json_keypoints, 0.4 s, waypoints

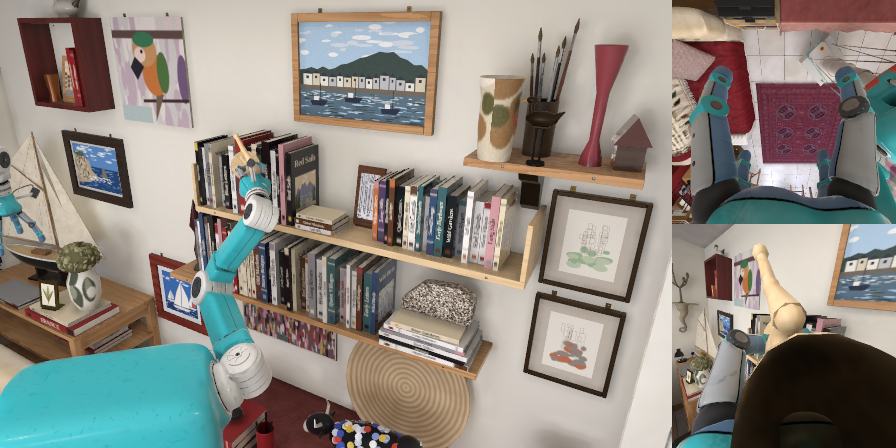R 451 -345 1081, 96 1 27, 17 -78 -60, 20, tips 0 -15 120, 14 0 122, 0 19 122, -19 0 120. L 457 282 935, 0 0 -100, 0 -100 0, 126, tips 0 73 123, 73 0 123, 0 -73 123, -73 0 123. Camera -906 -246 1450, 90 -23 -36, -24 -97 0
{"right": {"points": [335.3, -345.8, 1048.8, 447.4, -329.3, 1093.1, 454.3, -360.8, 1068.9], "thumb": [0.0, -14.8, 119.5], "index": [14.4, 0.0, 121.6], "middle": [0.0, 19.0, 121.8], "ring": [-18.6, 0.0, 120.4]}, "left": {"points": [457.2, 282.5, 1055.1, 457.2, 209.4, 935.2, 457.1, 355.5, 935.1], "thumb": [0.0, 72.7, 123.1], "index": [72.8, 0.0, 123.1], "middle": [0.0, -72.8, 123.1], "ring": [-72.8, 0.0, 123.1]}}

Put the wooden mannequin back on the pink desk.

{"right": {"points": [422.6, -335.7, 972.1, 537.9, -300.3, 976.5, 541.8, -319.9, 961.8], "thumb": [0.0, 9.8, 100.6], "index": [-22.4, 0.0, 84.7], "middle": [0.0, -22.6, 84.7], "ring": [21.3, 0.0, 86.5]}, "left": {"points": [457.2, 282.4, 1055.1, 457.3, 209.3, 935.1, 457.2, 355.4, 935.0]}}
